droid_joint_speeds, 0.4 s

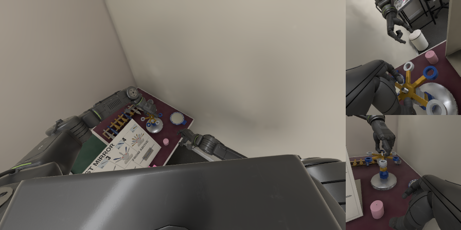R joints -10 39 -44 116 8 -32 63, 322 -60 122, -6 56 -82, 99 10 0, 28, tips 13 11 105, 12 67 106, 6 36 63, -9 34 56, -18 33 50. L joints 47 28 -69 68 95 -69 -85, 473 96 138, -2 0 -100, 35 94 -1, 20, tips 14 -17 91, 14 -60 92, 6 -38 52, -8 -36 47, -18 -35 43. Torso joints 909. Base. Head -5 61. Camera 119 -6 782, 48 -4 -88, -9 -100 0

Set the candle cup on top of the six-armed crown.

[0.00, 0.00, 0.00, 0.00, 0.00, 0.00, 0.00, 0.65, 0.000, 0.000, 0.000, 0.000, 0.000, 0.000, 0.000, 0.000, 0.000, 0.000, 0.000, 0.000, 0.000, 0.000, 0.000, -0.01, 0.15, 0.11, 0.15, -0.02, 0.17, 0.39, 0.64, -0.003, 0.013, 0.000, -0.003, -0.021, -0.002, 0.000, 0.005, 0.020, 0.000, 0.005, 0.019, 0.001, 0.003, 0.012, 0.000, 0.000, 0.000, 0.000, 0.00, 0.00]
